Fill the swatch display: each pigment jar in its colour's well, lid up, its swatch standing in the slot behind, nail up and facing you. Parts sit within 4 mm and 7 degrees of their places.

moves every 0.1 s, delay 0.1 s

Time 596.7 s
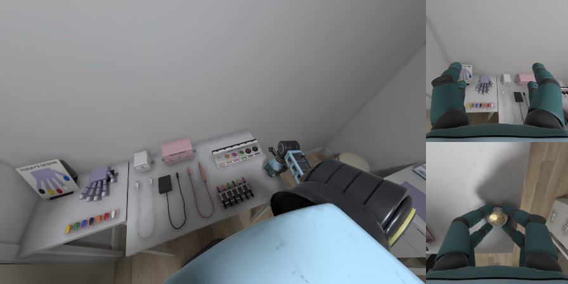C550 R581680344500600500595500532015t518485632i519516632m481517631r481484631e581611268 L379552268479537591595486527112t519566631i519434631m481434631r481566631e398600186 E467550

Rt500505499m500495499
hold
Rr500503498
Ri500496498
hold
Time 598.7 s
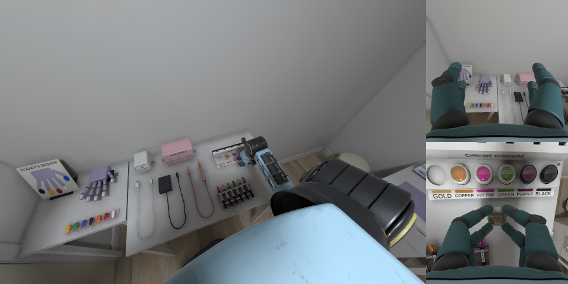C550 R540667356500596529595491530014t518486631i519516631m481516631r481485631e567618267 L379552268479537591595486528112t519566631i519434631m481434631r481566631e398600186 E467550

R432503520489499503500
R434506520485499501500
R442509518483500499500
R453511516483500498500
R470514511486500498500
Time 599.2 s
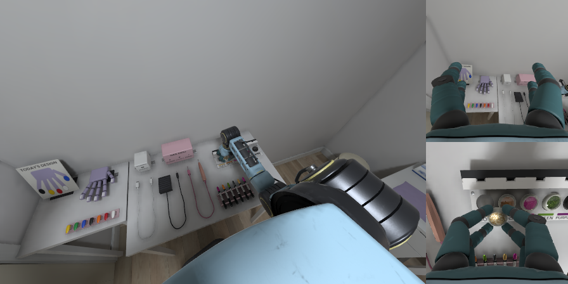C550 R514670363498599512595498532014t518486631i519516631m481516631r481485631e550618285 L379552268479537591595486528112t519566631i519434631m481434631r481566631e398600186 E467550

R485516506490500498500
R495516502
R499515500
R501510500
hold
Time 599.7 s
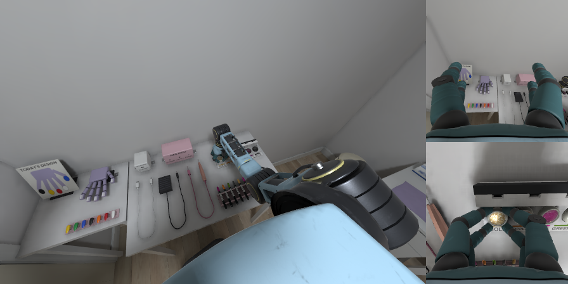C550 R508677365500600500595500531014t518486631i519516631m481516631r481485631e540613296 L379552268479537591595486527112t519566631i519434631m481434631r481566631e398601186 E467550

hold
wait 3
R502501499i500497499r500502500
Rt500501500i500499500m500499500r500501500
Rt500499500i500501500m500501500r500499500
Rt500497500i500503500m500504500r500497500
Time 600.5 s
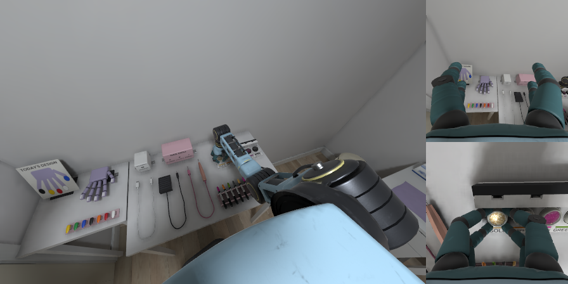C550 R509677366500600500595500532014t519486631i519516631m481516631r481485631e540613296 L379552268479537591595486527112t519566631i519434631m481434631r481566631e399601186 E467550

Rt500494500i500505500m500506500r500495500
Rt500491500i500507500m500508500r500492500
Rt500491500i500508500m500508500r500491500
Rt500492500i500507500r500492500
R500499498t500492501i500505500m500504500r500494500
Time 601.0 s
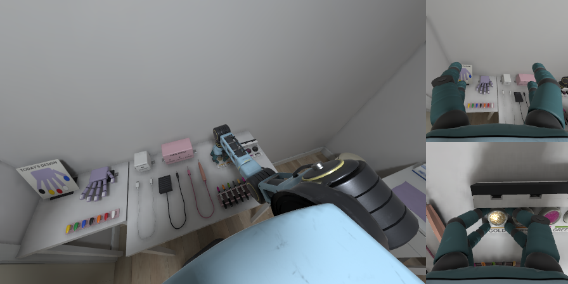C550 R509677366500600500595500531025t519481630i519522631m481522631r481479631e540613296 L379552268479537591595486527112t519566631i519434631m481434631r481566631e398600186 E467550

R500488494t500493501
R499478487502499501500t500498501i500498500m500499500r500501500
R500477468505499502500t500503500i500496500m500496500r500504500
R501484447508498503500i500495499
R501491432511499504500t500504500i500495500m500495500r500504500e531520429
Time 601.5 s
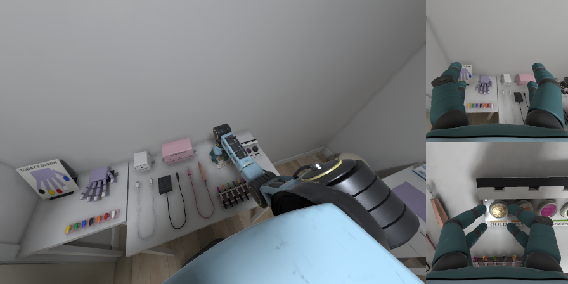C550 R509673362499600502595500532032t519477631i519525631m481525631r481475631e543615291 L379552268479537591595486527112t519566631i519434631m481434631r481566631e399600186 E467550

R501494424512499504500t500504500i500495500m500496500r500504500
R500496422512499505500m500496500r500504500
R501497423512498505500
R500497425511498505500t500502499i500498499m500497499r500503499
R501496429511499505500t500501500i500499500m500499500r500501500e532480428
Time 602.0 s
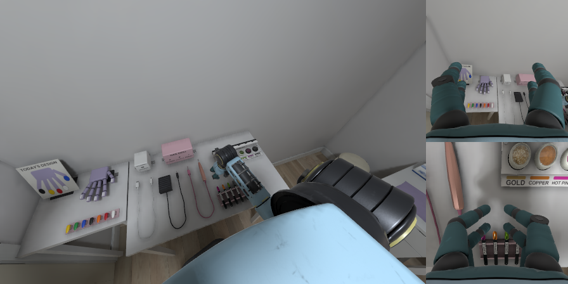C550 R508670335494598519594500534021t519482631i519519631m481519631r481481631e555621262 L379552268479537591595486527112t519566631i519434631m481434631r481566631e398600186 E467550

R501496440508499504500t500502500i500497500m500497500r500502500e528478442
R501497453506500503500t500500501i500499501m500499501r500502501e522480457
R502499470t500501500i500498500m500498500r500502500e514486473
R502500483502500501500t500499500i500501500m500501500r500499500
R502500493t499500500i500499500m500501500r500501500
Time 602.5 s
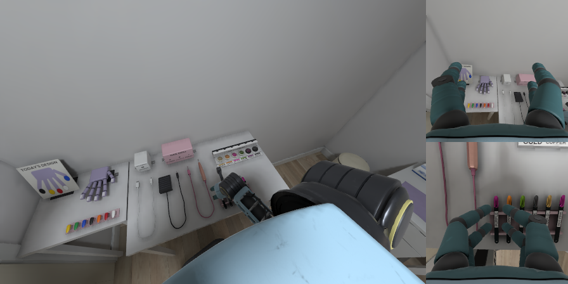C550 R508669313489595530594500535018t519483631i519517631m481516631r481483631e565613240 L379552268479537591595486527112t519566631i519434631m481434631r481566631e398600187 E467550

Rt500500501i500500501m500501500
Ri500499500r500501500
hold
Rt500500499
Rt500500499
R501502501496500499500i500501500
R500506503490500496500
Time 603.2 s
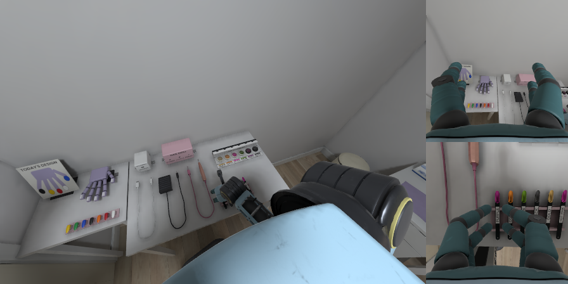C550 R508669311489595530594500535016t519484631i519516631m481517631r481484631e566612238 L379552268479537591595486527112t519566631i519434631m481434631r481566631e398600187 E467550

R499511505484500494500
R498513506480500492500
R498516506479499492500
R498519505482499493500m500499500
R499519504487500496500
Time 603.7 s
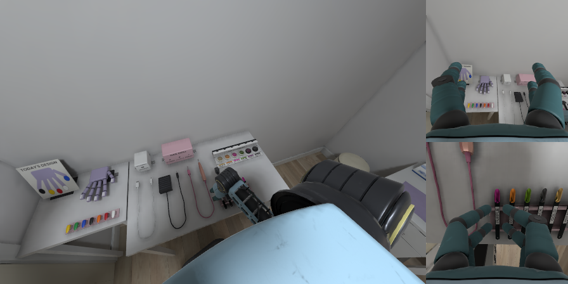C550 R508674312497600509594500535018t519484631i519517631m481517631r481484631e557619249 L379552268479537591595486528112t519566631i519434631m481434631r481566631e398600186 E467550

R500516502493500498500
R501511500
hold
R501502500500500500500
hold
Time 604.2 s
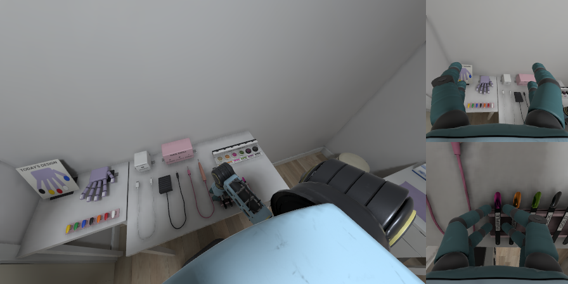C550 R507679313500600500593500536018t519484631i519517631m481516631r481484631e554620252 L379552268479537591595486527112t519566631i519434631m481434631r481566631e398600186 E467550

Rt500504500i500495500m500496500r500504500
hold
Rt500504500i500495500m500496500r500504500
R501500499t500504500i500495500m500495500r500504500
Rt500504500i500495500r500504500
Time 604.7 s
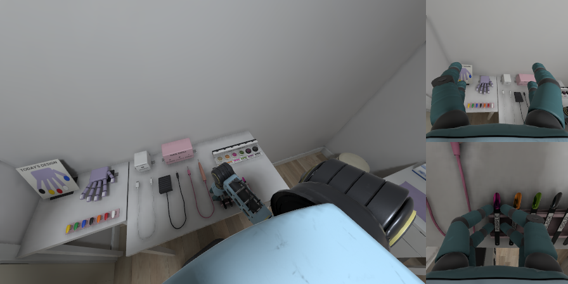C550 R507679313500600500593500536010t519487631i519513631m481513631r481487631e554620252 L379552268479537591595486527112t519566631i519434631m481434631r481566631e398600186 E467550

Rt500501500i500498500m500499500r500501500
hold
Rt500500499i500498498m500499499
Rr500501499
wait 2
Ri500499500
R502498500
R504488504502500501500
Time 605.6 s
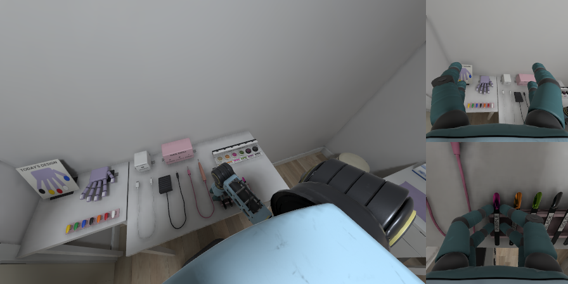C550 R507679313500600500593500536009t519487631i519512631m481512631r481487631e554620252 L379552268479537591595486527112t519566631i519434631m481434631r481566631e398600186 E467550

R508478510506501501500
R518474523514502503500
R528475536522502504500e528493492
R535478546528503506500e535490490
R538478552532503506500
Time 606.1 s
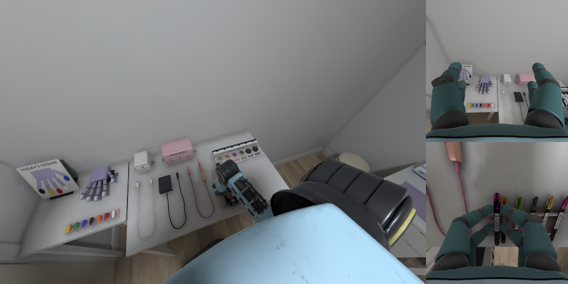C550 R512672319498599512594498534009t519487631i519512631m481512631r481487631e558619251 L379552268479537591595486527112t519566631i519434631m481434631r481566631e399600186 E467550

R539479553533503507500
R539479554534503506500
R540479554534503507500
R540480554534502507500e522488492
R540480554533501508500
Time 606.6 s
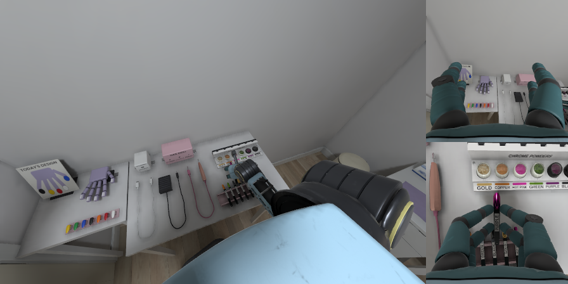C550 R526664341491585552596493528009t519487631i519512631m481512631r481487631e570614246 L379552268479537591595486527112t519566631i519434631m481434631r481566631e398600186 E467550

R540481554533500509500
R540481555532499511500
R541482554532497512500
R541481555531495514500
R540481555531494515500
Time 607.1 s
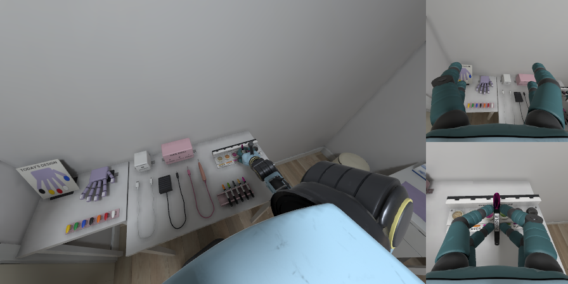C550 R541656363482553583597494525009t519487631i519512631m481512631r481487631e577611248 L379552268479537591595486527112t519566631i519434631m481434631r481566631e398600187 E467550

R533483554530494514500
R523487552529495513500
R511493544525497510500
R502498534520499508500
R497502520513500505500
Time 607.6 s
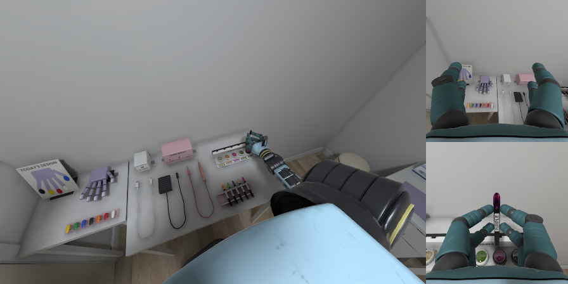C550 R552649385468512594595500532009t519487631i519512631m481512631r481487631e582611264 L379552268479537591595486527112t519566631i519434631m481434631r481566631e398600186 E467550

R497504510
hold
hold
hold
R501500499
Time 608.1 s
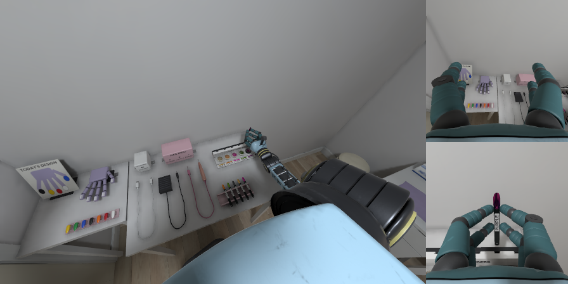C550 R551650390468500595595500532009t519487631i519512631m481512631r481487631e577613271 L379552268479537591595486527112t519566631i519434631m481434631r481566631e398600186 E467550

Ri500498499
hold
R500502499e496502500
R500508499500500499500e494503502
R500512499e493503505
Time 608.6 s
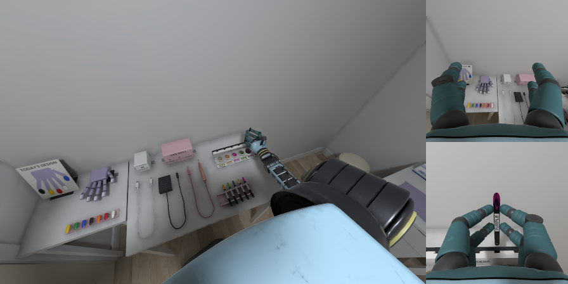C550 R551650390468500595595500532009t519487631i519512631m481512631r481487631e577613271 L379552268479537591595486527112t519566631i519434631m481434631r481566631e398600186 E467550

R500514499e494502506
R500513499e495502506
R500512499e495502506
R501512499e495502506
R501513499e494501507
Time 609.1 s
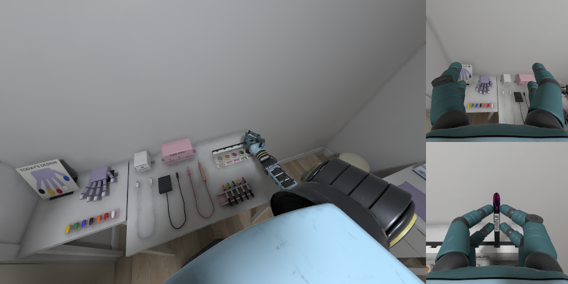C550 R551656390468500595595499532009t519487631i519512631m481512631r481487631e574614273 L379552268479537591595486527112t519566631i519434631m481434631r481566631e398600186 E467550

R500515499e492502509
R500518499e491502511
R500516499e491501510
Re494501507
hold
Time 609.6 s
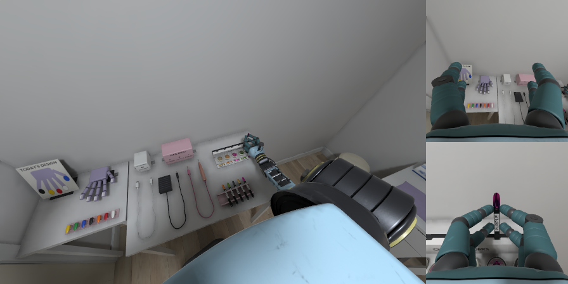C550 R551662390468500595595499532009t519487631i519512631m481512631r481487631e571615277 L379552268479537591595486527112t519566631i519434631m481434631r481566631e398600186 E467550

R501502499
R501500499
Ri500499500
hold
Rt500501500i500499500m500499500r500501500
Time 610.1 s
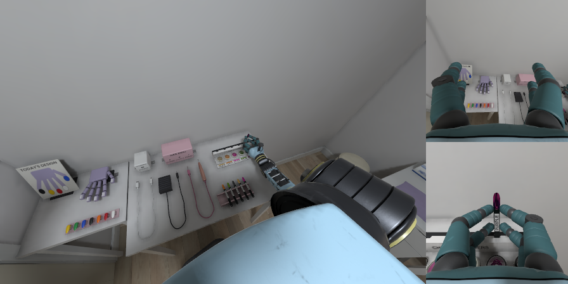C550 R551663390468501595595499532009t519487631i519512631m481512631r481487631e570615278 L379552268479537591595486527112t519566631i519434631m481434631r481566631e398600186 E467550

Rt500499500i500501500m500501500r500499500
Rt500496500i500503500m500503500r500497500
Rm500503500r500497500
Rt500498500i500503500m500503500
R501499497499499499500t500499500
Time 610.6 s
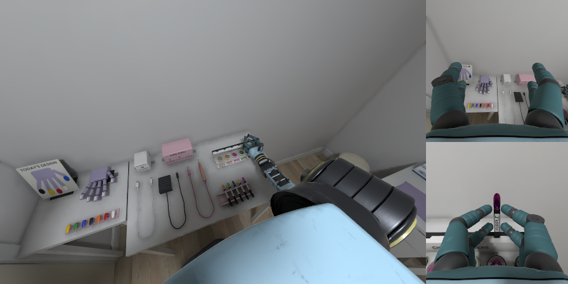C550 R551663390468501595595499532015t519484631i519515631m481514631r481485631e570615278 L379552268479537591595486527112t519566631i519434631m481434631r481566631e398600186 E467550

R504498487496499498500m500502500r500499500
R506497474491499497500
R501497459485497496500
R492497448479495494500
R480499442475492493500
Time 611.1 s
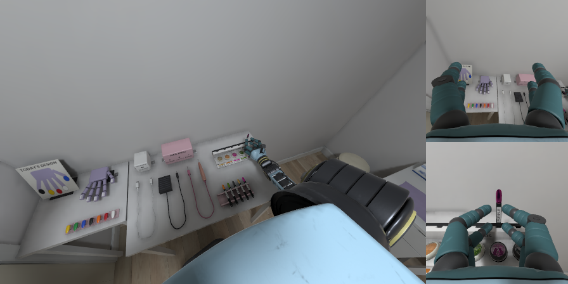C550 R552663380466515593594500534017t519484631i519516631m481517631r481484631e579612265 L379552268479537591595486527112t519566631i519434631m481434631r481566631e398600186 E467550

R471501440473491493500
R466503439472492493500
R464504439472494492500
R464504439472496490500e518481482
R463504439473498489500e509488485
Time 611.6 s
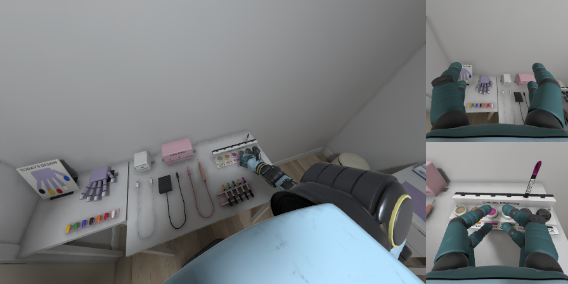C550 R540664358462548579591504541017t519484631i519516631m481517631r481484631e590603254 L379552268479537591595486527112t519566631i519434631m481434631r481566631e398600186 E467550

R464504439473500488500
R464505440473501487500
R464504440473502486500
R464504441474502486500
R465504443475503486500e474521499
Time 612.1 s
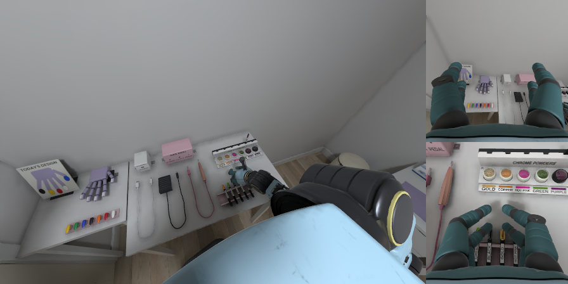C550 R526667334474579555592504539017t519484631i519516631m481517631r481484631e590602248 L379552268479537591595486528112t519566631i519434631m481434631r481566631e398600186 E467550

R467504448476503487500
R474503458481502490500
R482502469486501493500
R491502480
R497501488496500498500
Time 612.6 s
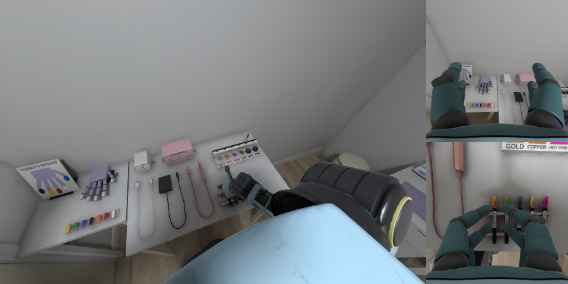C550 R515668315488594532594500535017t519484631i519516631m481517631r481484631e579610247 L379552268479537591595486528112t519566631i519434631m481434631r481566631e398600186 E467550

R500501494
hold
hold
hold
R500505502493500498500
R499509504487501495500
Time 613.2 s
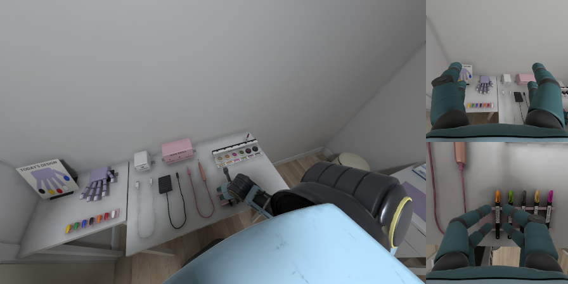C550 R515668313489595530593500535017t519484631i519516631m481517631r481484631e579610247 L379552268479537591595486527112t519566631i519434631m481434631r481566631e398600187 E467550

R499513506481501493500
R498515507478501492500
R498518506480501493500
R498520505484500495500e480511527
R499518502490500497500e488506518
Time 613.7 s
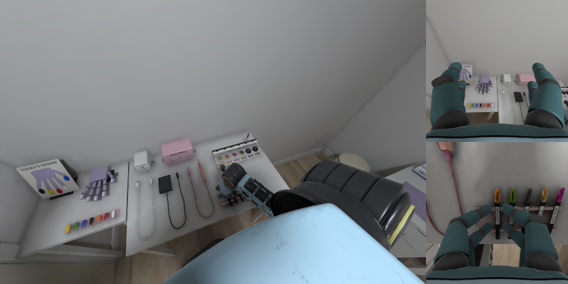C550 R515674315497600508594500534017t519484631i519516631m481517631r481484631e571616256 L379552268479537591595486528112t519566631i519434631m481434631r481566631e398600186 E467550

R500514501
hold
hold
R501501500
Rt500504500i500494500m500495500r500505500
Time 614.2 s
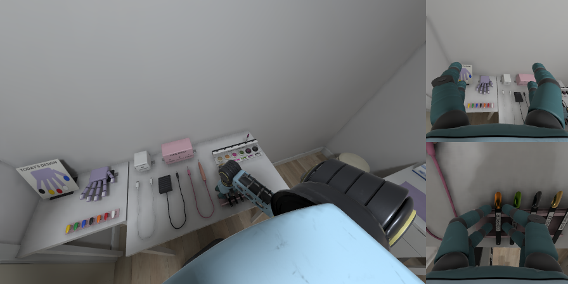C550 R514679315500600499594500534017t519484631i519516631m481517631r481484631e568617261 L379552268479537591595486527112t519566631i519434631m481434631r481566631e398600186 E467550

hold
Rt500504500m500495500r500505500
R501500499t500504500i500494500m500495500r500505500
Rt500501500i500498499m500499499r500501499
Ri500497499m500498499r500501499
Rr500501499
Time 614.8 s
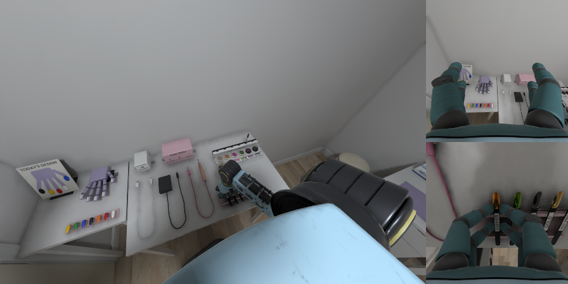C550 R514679315500600500594500534008t519487631i519511632m481513631r481488631e568617261 L379552268479537591595486527112t519566631i519434631m481434631r481566631e398600186 E467550

hold
Ri500498499
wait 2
R501488504503500501500
R502477510506499504500
R504471522515498510500
